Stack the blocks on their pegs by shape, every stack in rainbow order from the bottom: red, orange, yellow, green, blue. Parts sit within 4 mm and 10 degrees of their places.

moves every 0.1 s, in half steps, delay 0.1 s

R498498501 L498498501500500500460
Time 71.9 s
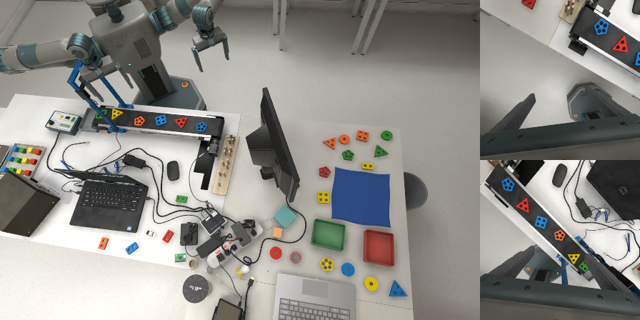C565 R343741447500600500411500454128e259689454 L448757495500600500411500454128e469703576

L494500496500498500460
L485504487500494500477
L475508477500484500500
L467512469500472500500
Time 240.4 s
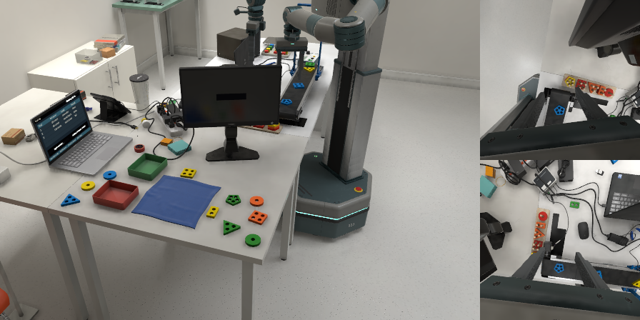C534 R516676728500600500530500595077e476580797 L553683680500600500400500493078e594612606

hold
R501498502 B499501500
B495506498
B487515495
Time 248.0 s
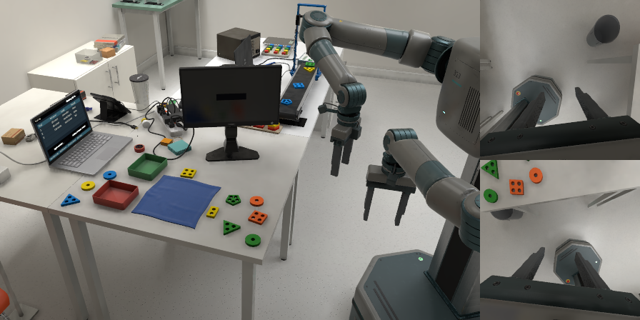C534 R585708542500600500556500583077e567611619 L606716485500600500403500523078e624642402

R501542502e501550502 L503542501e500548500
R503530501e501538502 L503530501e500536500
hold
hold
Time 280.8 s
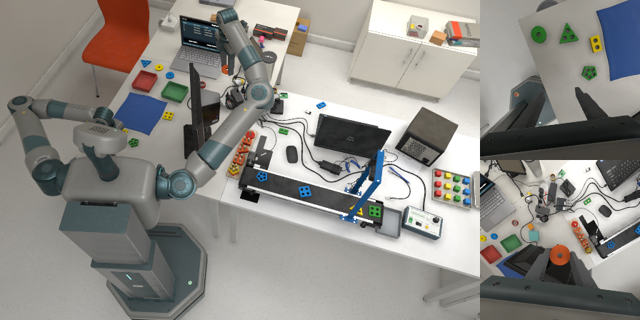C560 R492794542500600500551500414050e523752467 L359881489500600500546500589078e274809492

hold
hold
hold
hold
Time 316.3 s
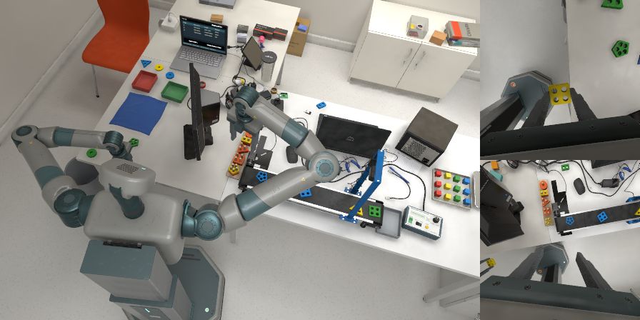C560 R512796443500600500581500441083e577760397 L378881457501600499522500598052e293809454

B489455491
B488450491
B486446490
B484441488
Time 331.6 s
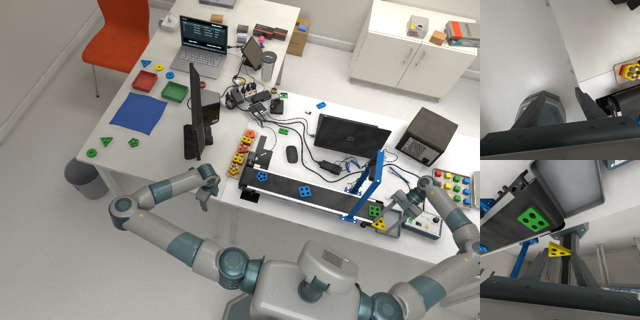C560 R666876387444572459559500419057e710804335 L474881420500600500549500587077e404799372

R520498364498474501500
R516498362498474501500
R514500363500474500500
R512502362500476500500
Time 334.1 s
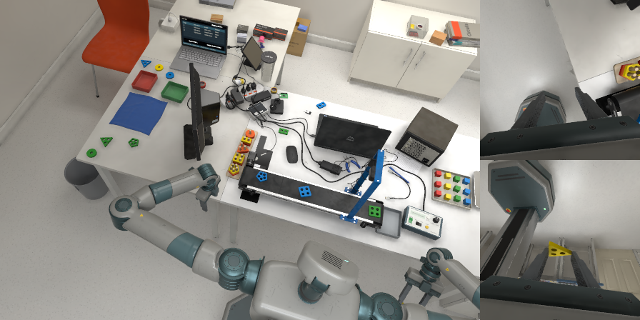C560 R672879302466571438587500451057e720800268 L474881420500600500549500587077e405800372

B501505499
B501512498
B502518498
R493496500 B503524498
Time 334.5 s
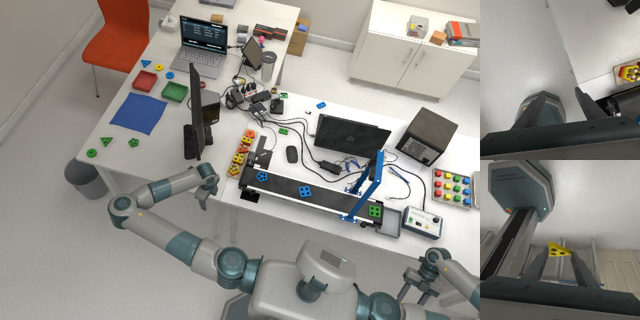C560 R669879302465571439587500451057e718800269 L472881421500600500550500587077e403800373

B504530497
B504535495
B505540495
B505545494
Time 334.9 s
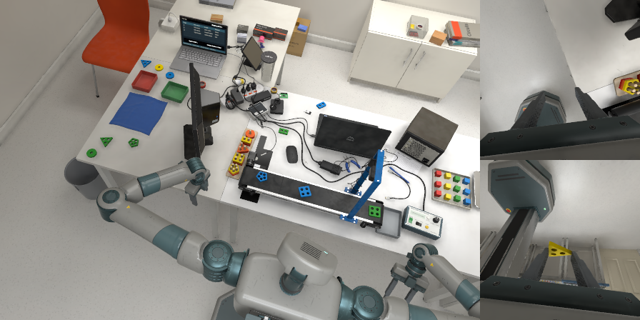C560 R657879307465571439587500450057e706800272 L460881428500600500550500586077e392800380

B506550494
B507555493
B507559493
B507562492
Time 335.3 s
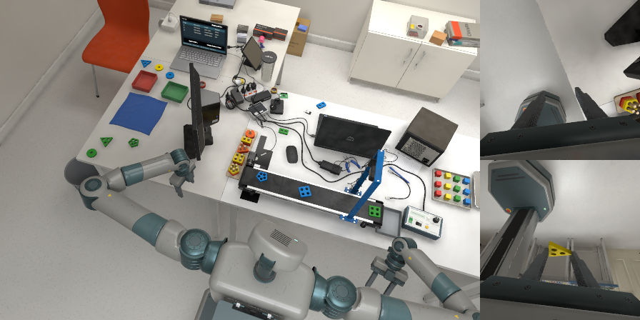C560 R636879313464571440586500448057e686800278 L443881438500600500552500585077e374800391

B508565492
B509568492
B509570492
B509572491
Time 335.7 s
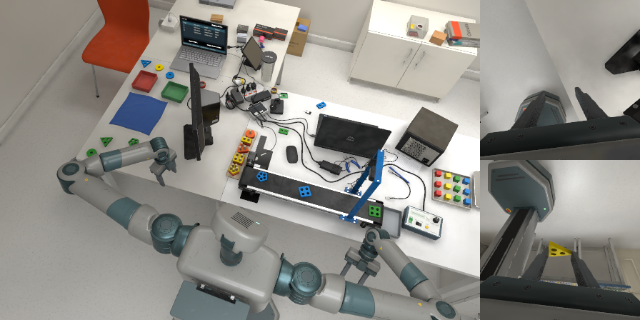C560 R611879323462571441584500446057e660800286 L420881453500600500554500584077e351800407

B509573491
B509574491
B509574491
B509573491
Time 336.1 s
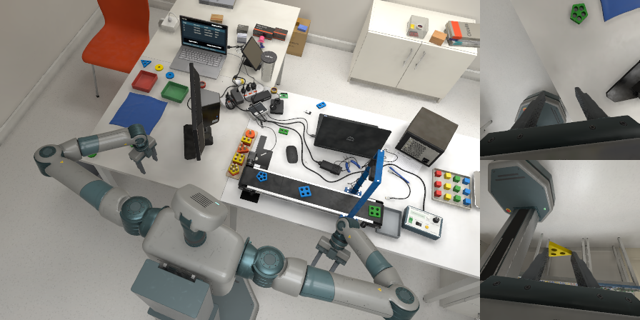C560 R582879335461571442583500444057e631800296 L395881469500600500556500583077e326800425

B509572491
B509571491
B509570491
B508567492
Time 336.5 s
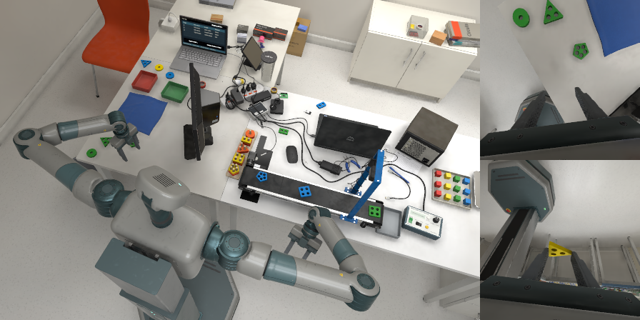C560 R555879346459571443581500442057e603800307 L372881486500600500559500581077e301800444

B508564492
B507561493
B507557493
B506553493
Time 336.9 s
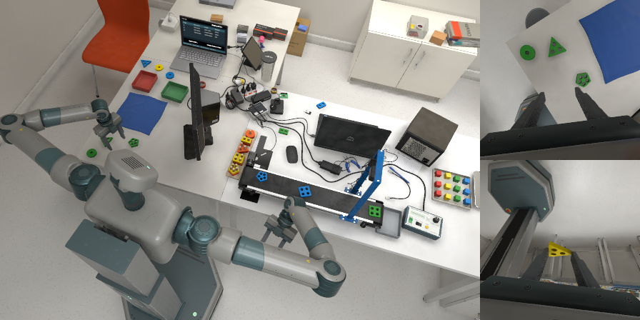C560 R531879358458571444580500440057e577800317 L351881501500600500560500580077e279800461

B506548494
B505544495
B505538495
B504533496
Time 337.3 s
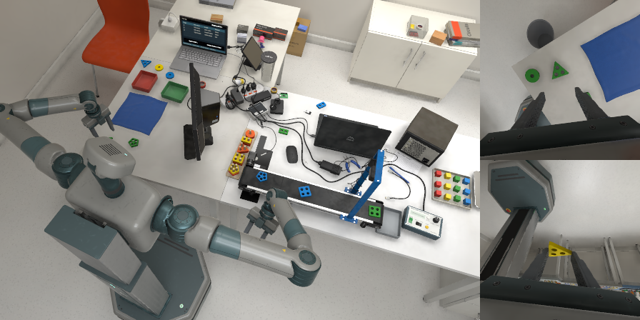C560 R514879366457571444579500439057e558800325 L336881513500600500562500579077e262800475

B503527497
B502522497
B502516498
B501509499
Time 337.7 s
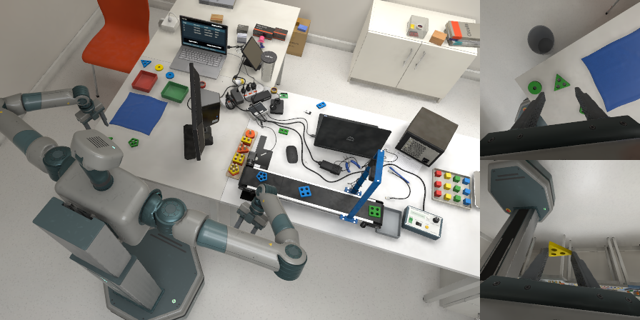C560 R504879371456571445578500438057e547800330 L328881519500600500563500578077e253800483

B502504499
B507504498
B516509495
B527516492
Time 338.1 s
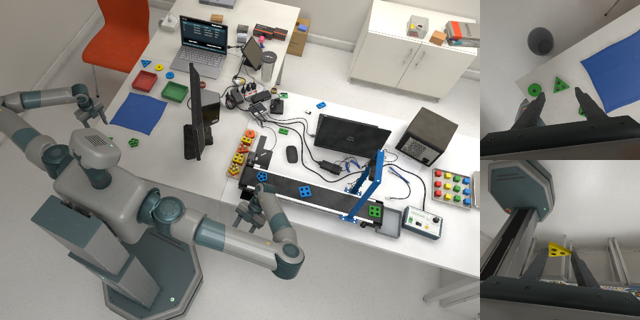C560 R503879373456571445578500437057e545800332 L328880522500600500563500578077e251800486

B537523489
B545528487
B551530485
B555532484
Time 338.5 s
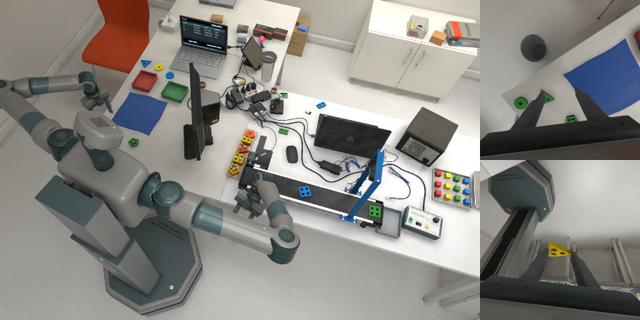C560 R501879389454571447576500435057e542800344 L331881544500600500566500575077e253800507

B555532484
B554532484
B550530485
R499498496502500499500 B544527487
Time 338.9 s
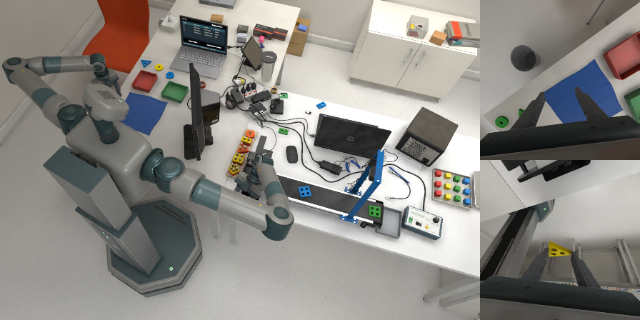C560 R500879410452571449573500431057e539800364 L337881574500600500569500572077e258800540

B536521490
B527516492
B517510495
hold
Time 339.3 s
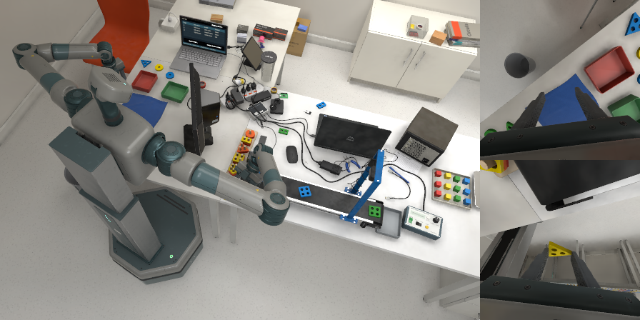C560 R499879424451571450571500429057e536800376 L341881592500600499571500570077e261800563

hold
hold
hold
R499500503
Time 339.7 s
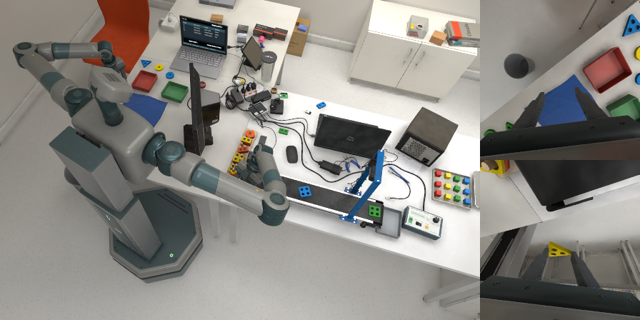C560 R499879423450572451570500429057e536799378 L342880592500600500571500570077e262800565

hold
hold
hold
R503498515
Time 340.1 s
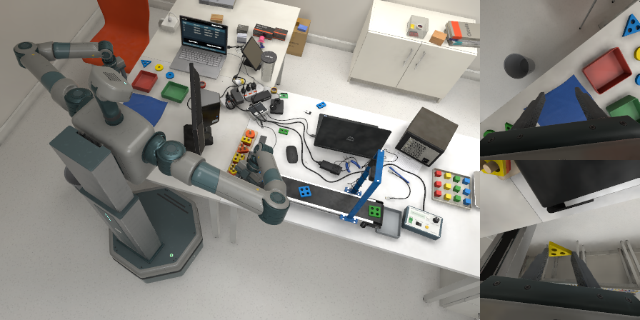C560 R499879424450571451571500429057e536800378 L342881592500600500571500570077e262800566

R506496537
R511494570500496500500
R514494594500494500500
R518492613500488500500
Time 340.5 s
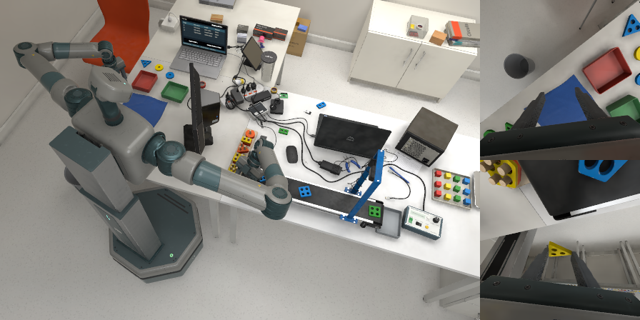C560 R500878432451571450571500430057e539800384 L342881592500600500571500570077e262800565

R519492622500484500500
R519490626502480499500e534508653
R519490626502478499500e526504654
R519490626501478497500e516504650
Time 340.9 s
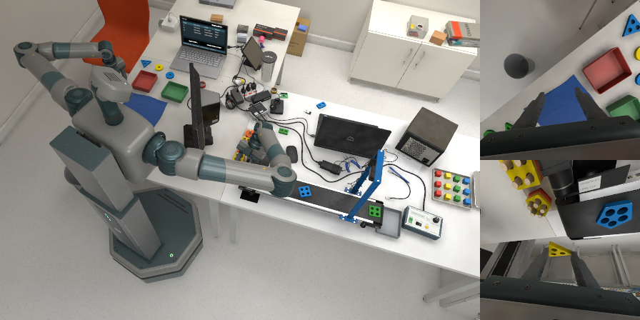C560 R504877453456571445578500437057e546803407 L342881592500600500571500570077e262800565

R521492625501478497500e506506650
R521492625501478497500e498502648
R521492625500478500500e489492649
R522492627502480499500e481474652
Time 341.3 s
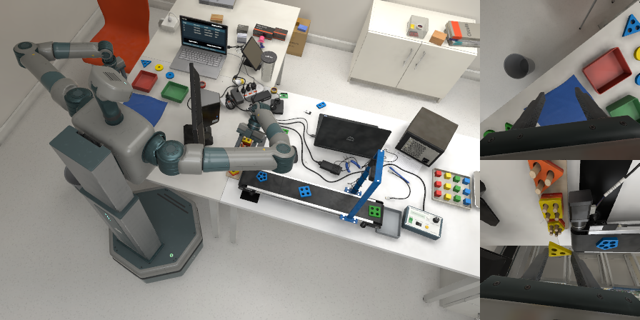C560 R508876476464571439586499448057e547804433 L342881592500600500571500570077e262799565

R523494624502480499500e471462651 Le502502503
R525496620502482499500e465472639
R523496610502484499500e460474630
R519506590501486497500e458484610
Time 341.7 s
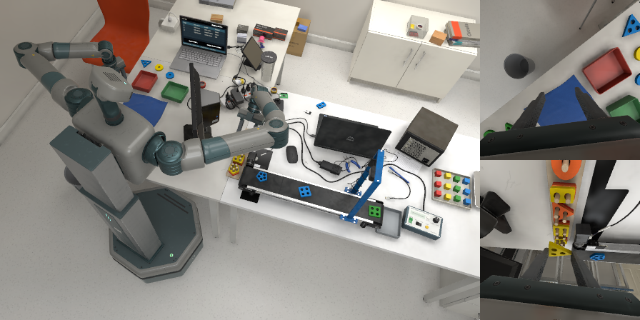C560 R511875498471571435591499458057e543799459 L342881592500600500571500570077e262800565

R517512568501490497500e464488587
R510528529502492499500
R503546493502492499500
R497554471
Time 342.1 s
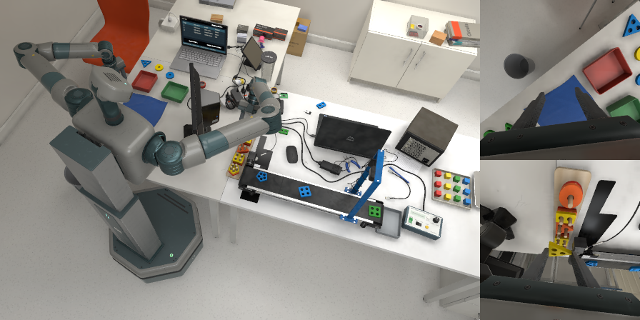C560 R514878509476571434593498464057e536797475 L341881592500600500571500570077e262800565

R496552465
R497540473
R497530485
R499516496
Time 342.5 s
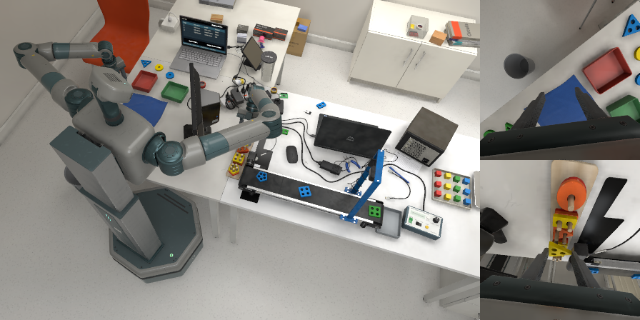C560 R513886504477571433594498466057e537801473 L342881592500600500571500570077e262800565

hold
R501502497
hold
hold
hold
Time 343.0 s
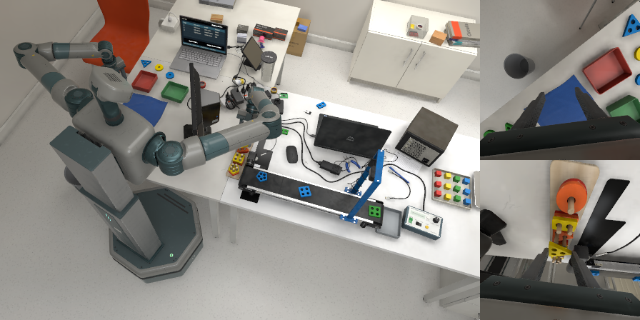C560 R513888504477571434594498466057e537803473 L341881592500600500571500570077e262800565

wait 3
R502498499
R504500499501500502500
R504502499
R502508499499500503500
R502510499
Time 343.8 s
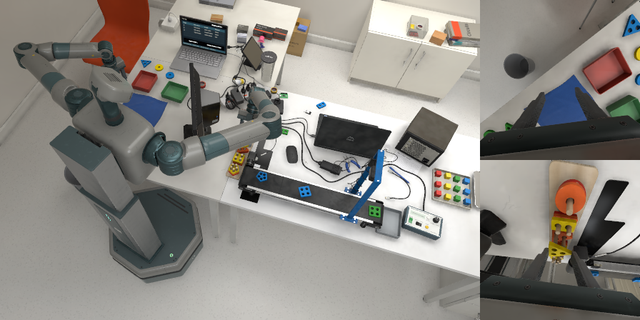C560 R514888504477571434594499466057e537803473 L342881592500600500571500570077e262800565

R499512498
R501512497
R501514497
R501514497
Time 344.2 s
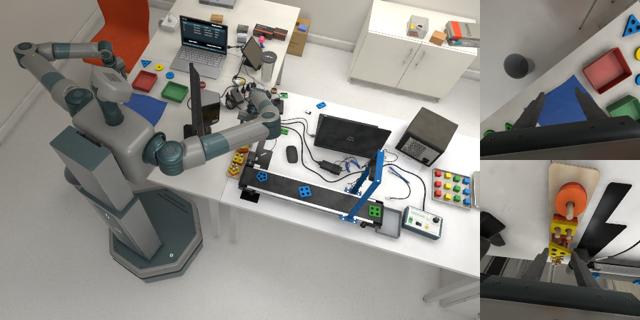C560 R514891504476571433594499466057e537805473 L342881592500600500571500570077e262800565

R501514497
R501512497
R501512497
R499512498
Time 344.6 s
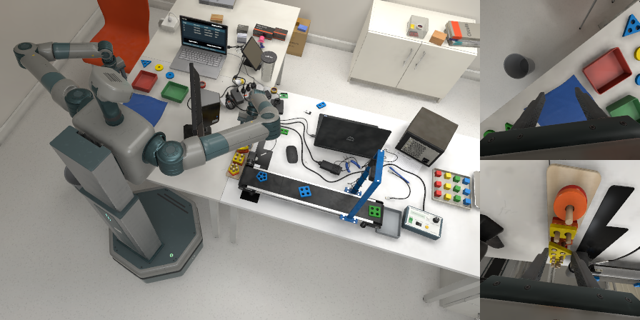C560 R514893504476571433594500466057e536806474 L342881592500600500571500570077e262800565

R499514498
R499514498
R501512497
R501512497502500499510
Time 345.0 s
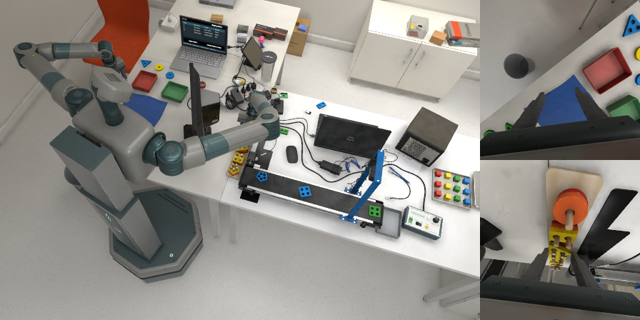C560 R514896504476571433594499466057e536808474 L342881592500600500571500570077e262800565

R501510497502500499508
hold
hold
hold
